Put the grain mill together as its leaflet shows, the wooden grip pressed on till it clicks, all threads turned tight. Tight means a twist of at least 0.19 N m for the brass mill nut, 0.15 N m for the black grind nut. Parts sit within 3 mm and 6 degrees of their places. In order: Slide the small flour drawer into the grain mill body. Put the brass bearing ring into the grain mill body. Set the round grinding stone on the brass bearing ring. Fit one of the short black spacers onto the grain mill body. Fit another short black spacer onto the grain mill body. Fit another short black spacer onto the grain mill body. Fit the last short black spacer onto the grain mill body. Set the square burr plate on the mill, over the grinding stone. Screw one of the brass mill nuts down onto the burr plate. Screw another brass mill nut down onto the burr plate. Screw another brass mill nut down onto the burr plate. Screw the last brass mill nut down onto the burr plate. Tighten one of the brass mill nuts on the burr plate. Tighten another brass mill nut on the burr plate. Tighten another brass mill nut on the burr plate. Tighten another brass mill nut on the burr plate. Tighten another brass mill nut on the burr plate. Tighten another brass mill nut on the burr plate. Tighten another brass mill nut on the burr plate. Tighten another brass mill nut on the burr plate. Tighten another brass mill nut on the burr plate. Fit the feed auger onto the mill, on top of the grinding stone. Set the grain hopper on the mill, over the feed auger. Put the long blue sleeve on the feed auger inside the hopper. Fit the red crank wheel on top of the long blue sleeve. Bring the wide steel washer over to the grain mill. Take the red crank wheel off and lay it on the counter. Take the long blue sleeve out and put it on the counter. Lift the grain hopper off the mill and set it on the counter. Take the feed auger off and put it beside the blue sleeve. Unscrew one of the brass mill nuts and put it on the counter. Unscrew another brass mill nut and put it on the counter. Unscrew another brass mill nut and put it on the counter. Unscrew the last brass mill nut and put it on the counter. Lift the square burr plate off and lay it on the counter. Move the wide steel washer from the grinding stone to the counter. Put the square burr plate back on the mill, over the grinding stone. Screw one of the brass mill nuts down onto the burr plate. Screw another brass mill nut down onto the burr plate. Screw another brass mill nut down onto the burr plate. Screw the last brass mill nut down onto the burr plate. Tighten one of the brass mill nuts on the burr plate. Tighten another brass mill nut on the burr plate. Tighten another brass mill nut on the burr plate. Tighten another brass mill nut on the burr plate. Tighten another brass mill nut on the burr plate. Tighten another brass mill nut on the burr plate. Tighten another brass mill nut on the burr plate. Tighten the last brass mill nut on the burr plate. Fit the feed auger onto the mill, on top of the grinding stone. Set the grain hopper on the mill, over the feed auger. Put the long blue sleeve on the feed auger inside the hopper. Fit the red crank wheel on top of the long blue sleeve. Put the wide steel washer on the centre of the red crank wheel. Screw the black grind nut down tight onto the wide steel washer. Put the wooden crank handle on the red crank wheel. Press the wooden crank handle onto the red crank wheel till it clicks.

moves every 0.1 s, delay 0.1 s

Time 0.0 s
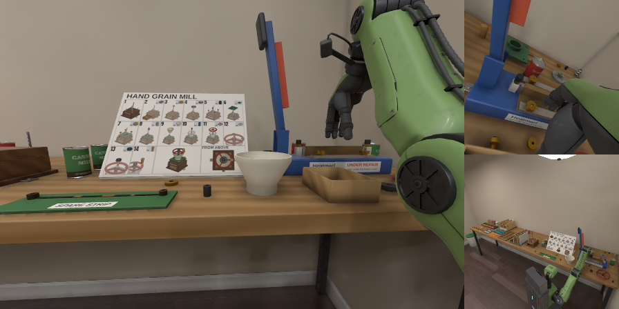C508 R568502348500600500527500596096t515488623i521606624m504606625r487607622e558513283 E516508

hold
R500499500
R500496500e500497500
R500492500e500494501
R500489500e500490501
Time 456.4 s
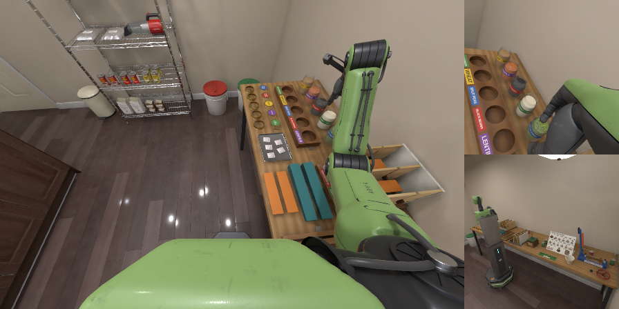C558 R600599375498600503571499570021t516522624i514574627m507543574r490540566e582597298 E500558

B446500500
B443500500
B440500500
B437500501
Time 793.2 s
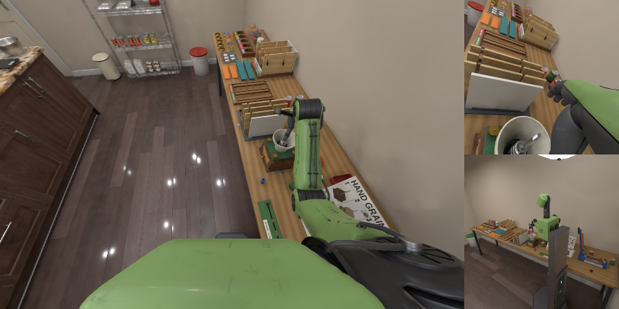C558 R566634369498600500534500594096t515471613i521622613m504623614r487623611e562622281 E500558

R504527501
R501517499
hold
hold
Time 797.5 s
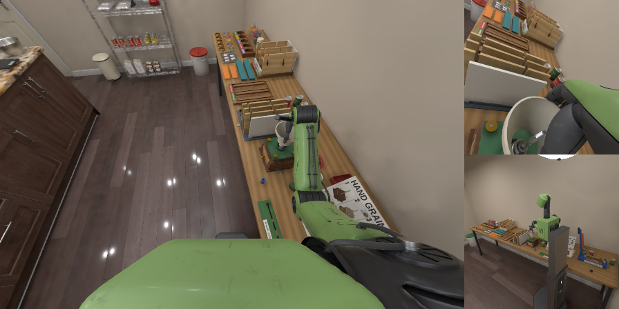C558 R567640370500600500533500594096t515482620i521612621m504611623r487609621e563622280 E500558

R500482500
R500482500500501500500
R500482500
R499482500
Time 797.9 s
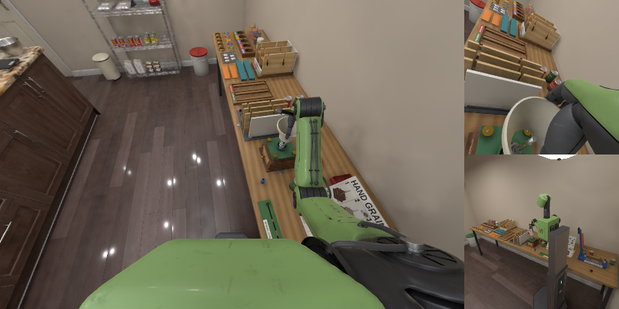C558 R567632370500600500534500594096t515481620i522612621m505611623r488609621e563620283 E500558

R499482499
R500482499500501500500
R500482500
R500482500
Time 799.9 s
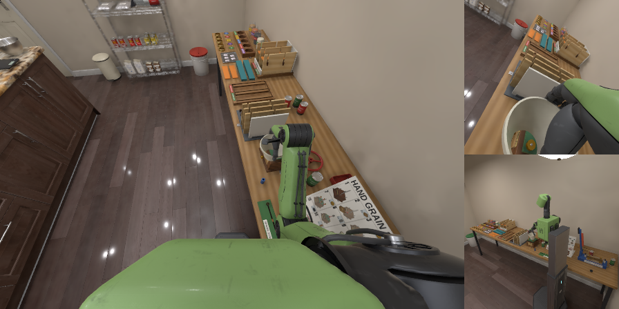C558 R545635343501600500504500600096t515481619i521611621m504610623r488608621e550631264 E500558

hold
hold
R500500501
R500499500500500500500
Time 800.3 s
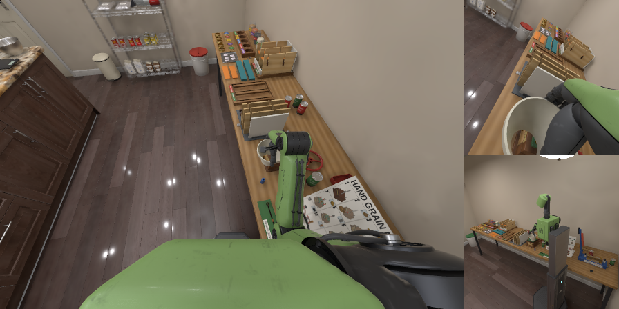C558 R542636339500600500501500600096t515481619i521611621m504610623r488608621e547633258 E500558

R499499499 B495500494
B487500484
B476501471
R502498496 B467501460
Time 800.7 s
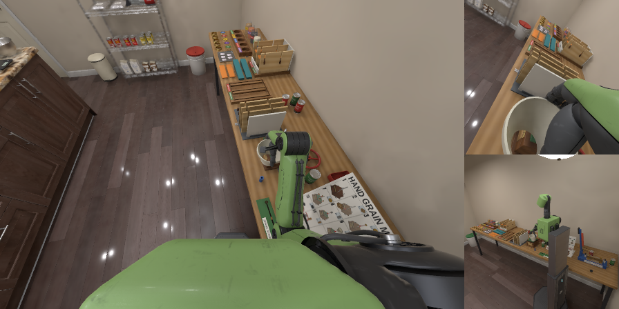C558 R542637339500600500501500600096t515481619i521611621m504610623r488608621e547633256 E500558

B458502450
B451503441
B444503432
B439504428
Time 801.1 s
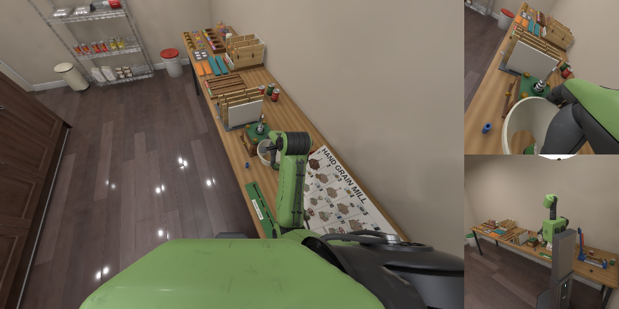C558 R543637339500600500501500600096t515481619i521611621m504610623r488608621e546633262 E500558

R500498498r500495502 B436504423
B434505420
B433505420
Rt498507502r501494502 B434505421
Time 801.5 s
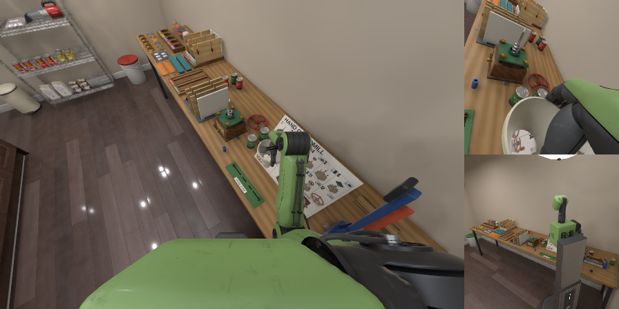C558 R543636339500600500501500600096t515481619i521611621m504610623r487608621e545633263 E500558

B437505425
B441504429
R499500501 B446504437
R499500501 B452503444
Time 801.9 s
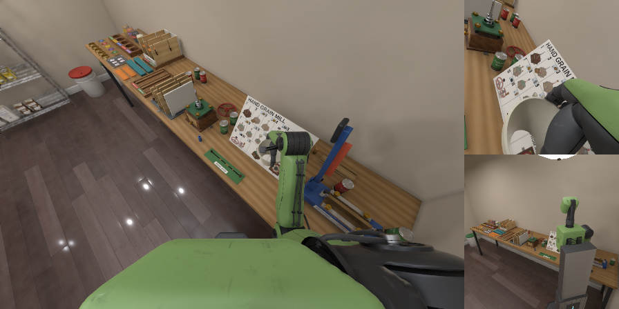C558 R543636339500600500501500600096t515480619i521611622m504610624r487607622e546633263 E500558

B460502454
R499500502 B469502465
B479501475
B489501487
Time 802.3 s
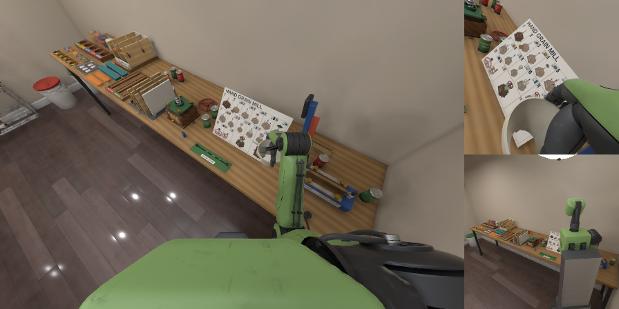C558 R543636340500600500501500600096t515480619i521611622m504610624r487607622e546633261 E500558

R499501504
hold
hold
R500499499
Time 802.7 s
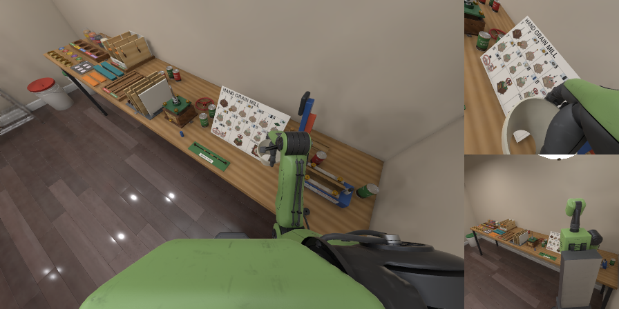C558 R542637339500600500501500600096t515480619i521611622m504610624r487607622e547633258 E500558

hold
hold
hold
hold
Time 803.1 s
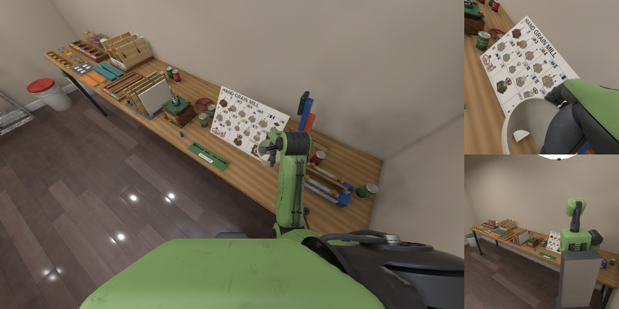C558 R542636339500600500501500600096t515480619i521611622m504610624r487607622e547633258 E500558

R500514500
R501528499
R502539497500501500500
R502542496
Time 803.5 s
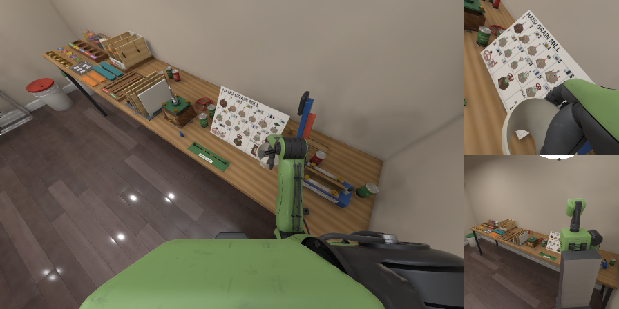C558 R543644339500600500501500600096t515480619i521611622m504610624r487607622e547634254 E500558

R502546495
R502545494
R501543495
R500539496
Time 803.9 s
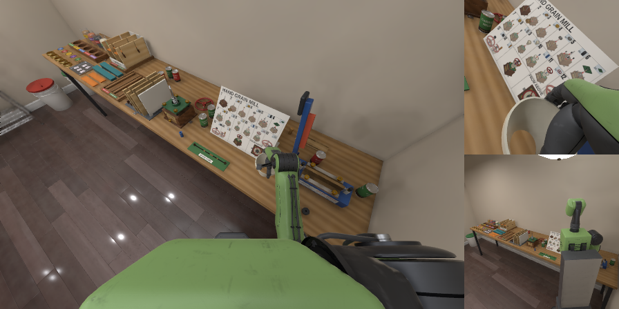C558 R544665337500600500502500600096t515480619i521611622m504610624r487607622e548636242 E500558

R500532498
R500524500t497508502m501496500r501495501
R500513500
hold
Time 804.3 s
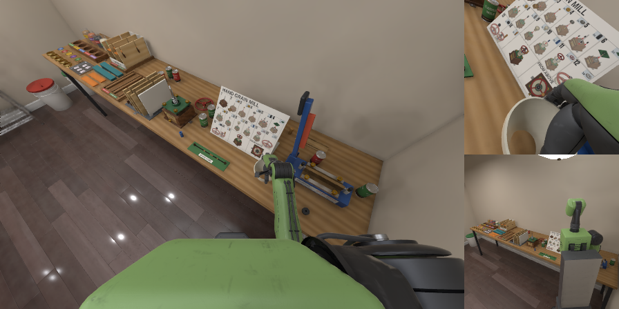C558 R544676337500600500502500600096t515480619i521611622m504610623r487607622e548636240 E500558

hold
hold
hold
R500507501
R501515501
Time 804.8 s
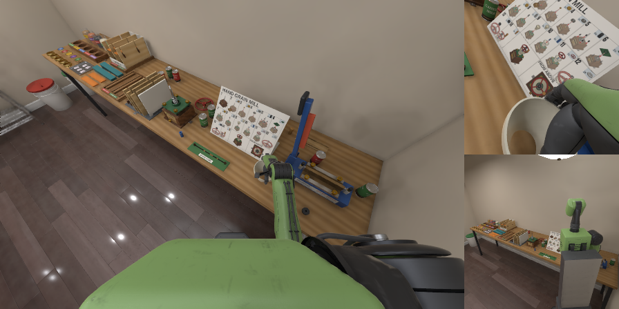C558 R544676336500600500502500600096t515480619i521611622m504610623r487607622e548636239 E500558

R501517501
R501514501
R500508501
hold
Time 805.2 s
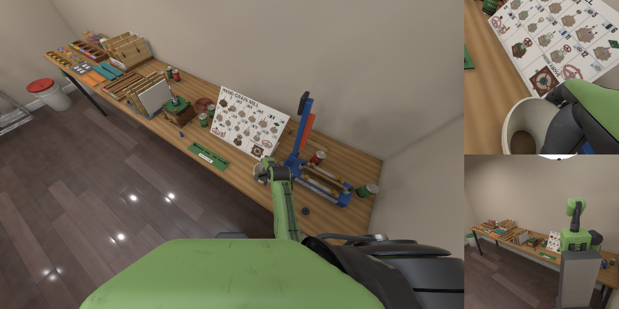C558 R544683337500600500502500600096t515480619i521611622m504610623r487607622e548636239 E500558

hold
Rt498506502i500492503m500497501r501496501
R500499500t499502501i500497501m500499500r500499500
R500498500t500499500i500501500m500501500r500501500
R500496500t500498499i499502499m500502499r500502499
R500490500t500497498i499503498m500503498r500503498
R500484500t500496497i500504497m500504497r500504497
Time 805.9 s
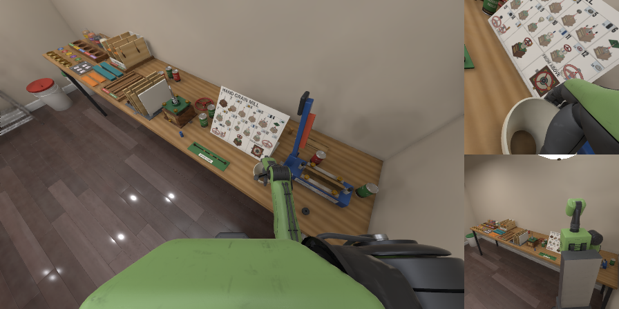C558 R544682337500600500502500600096t515478618i521613621m504612623r487609621e548636240 E500558

R500479500t501492495i500510493m500510493r500513491
R500478500t499495496
R500486500t500497497r500509494
R500495500i500501498
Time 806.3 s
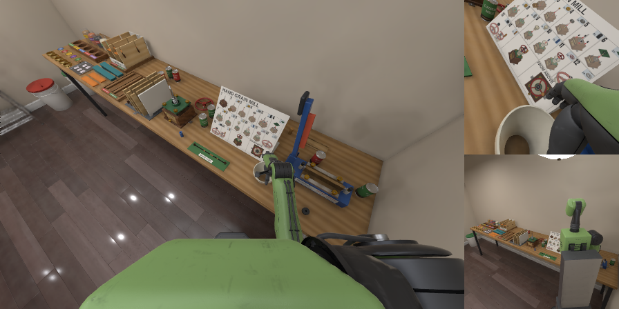C558 R544674337500600500502500600096t515471613i521622614m504621616r487621613e548636240 E500558

Rm500501499
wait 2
Rt500502502i499498502m500493502r500499500
Rt500506505i497493506m500463502r500481504
Rt501511508i496487509m501433484r501437495
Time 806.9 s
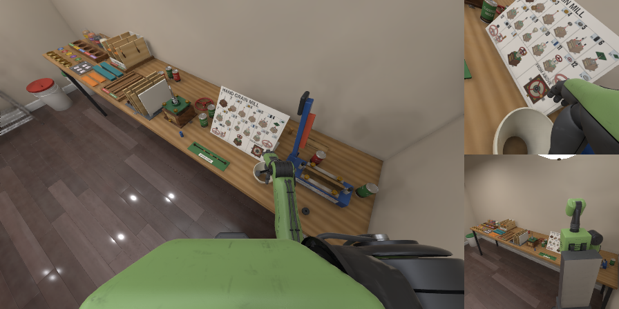C558 R544673337500600500502500600096t515471613i521622613m504621615r487623611e548636240 E500558

Rt501513508i496486508m502435465r502424470
Rt500511505i497490505m502460460r502445453
Rm501486475r502478461
hold
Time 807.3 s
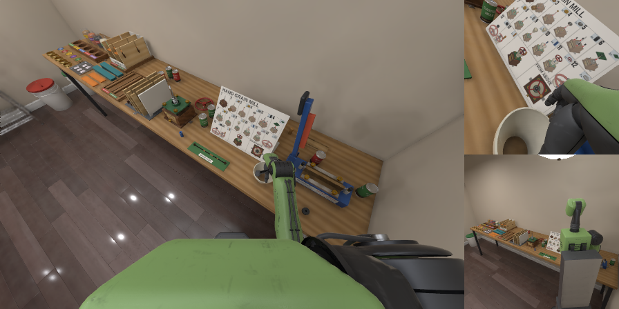C558 R544673337500600500502500600077t516485622i516608623m506547585r489544586e548636240 E500558

Rm500499496r501499494
Rm500500498 B501500501
B506500506
B516500516
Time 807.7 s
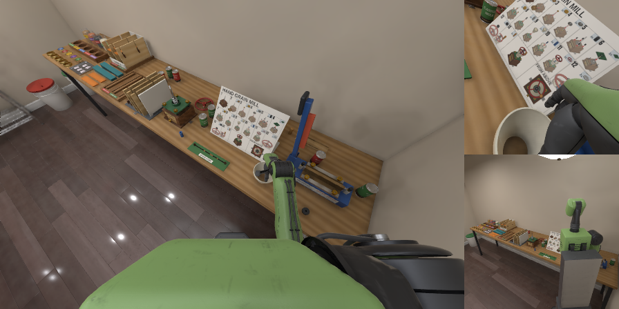C558 R544673337500600500502500600072t515488623i515606624m506544574r490540567e548636241 E500558

B528501526
B540501532
R499502505 B549501539
B556501548
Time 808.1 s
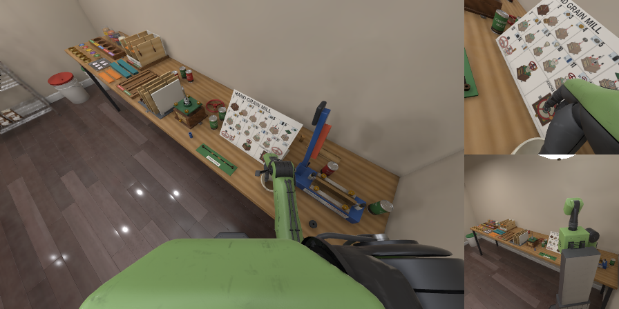C558 R544673338500600501502499600072t515488623i515606624m506544574r490540567e548636242 E500558

B562502558
B567502565
R498500501 B568503568
B567503568
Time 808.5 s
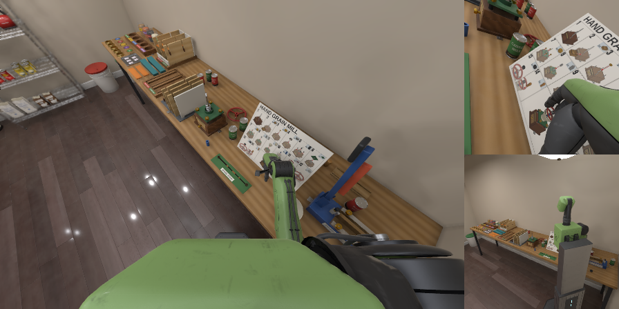C558 R544673338500600500502500600072t515488623i515606624m506544574r490540567e547636241 E500558

B564503567
B560502562
B553502556
B545501548
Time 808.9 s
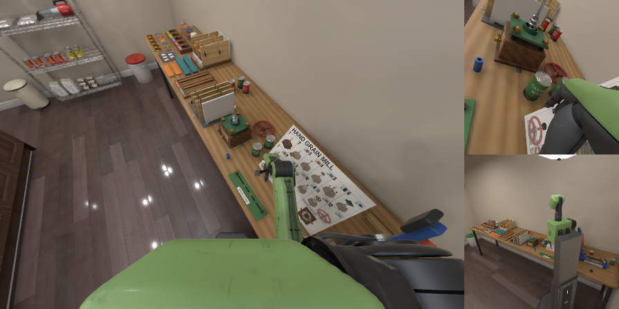C558 R543674337500600500502500600072t515488623i515606624m506544574r490540567e548636240 E500558

B535501538
R500499498 B524500526
B512500514
R501498496
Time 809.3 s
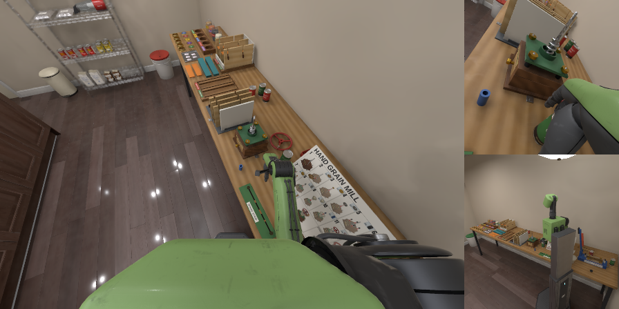C558 R544674337500600500502500600072t515488623i515606624m506544574r490540567e548635239 E500558

hold
hold
hold
hold
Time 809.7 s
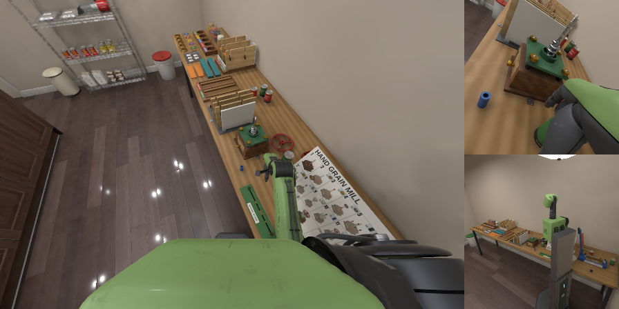C558 R544673337500600500502500600072t515488623i515606624m506544574r490540567e548636241 E500558

hold
hold
hold
hold
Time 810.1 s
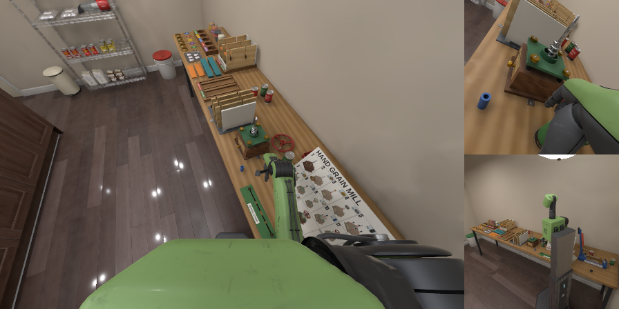C558 R544673337500600500502500600072t515488623i515606624m506544574r490540567e548636240 E500558

hold
hold
hold
hold
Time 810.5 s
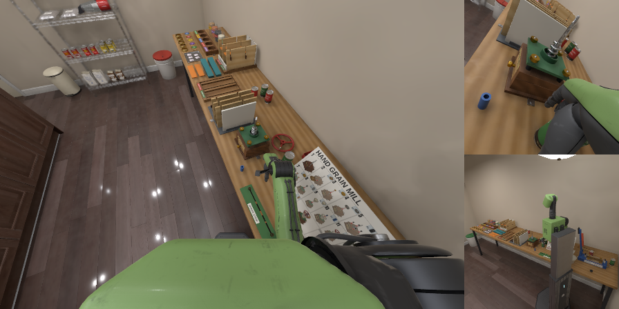C558 R544673337500600500502500600072t515488623i515606624m506544574r490540567e548636240 E500558

hold
hold
hold
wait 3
R499497516501504503500t500513502i500493502
